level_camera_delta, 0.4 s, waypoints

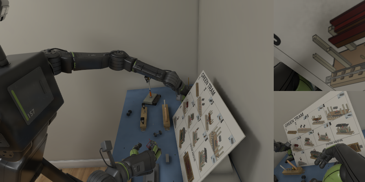R -40 504 483, 9 35 93, 100 0 -10, 30, tips 15 24 124, 24 69 125, 6 69 126, -10 40 66, -21 39 59. L 209 607 850, -1 96 28, -100 0 -4, 9, tips 17 -30 106, 18 -64 107, 6 -44 74, -10 -40 66, -21 -39 60. Base. Camera 635, -7 49 87, 99 14 0

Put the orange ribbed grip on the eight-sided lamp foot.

R500500500500500500501t500500500i500500500m500500500r500500500l500500500 L498534501500500500501t501499500i500500500m500500500r500500500l500500500 B500500500
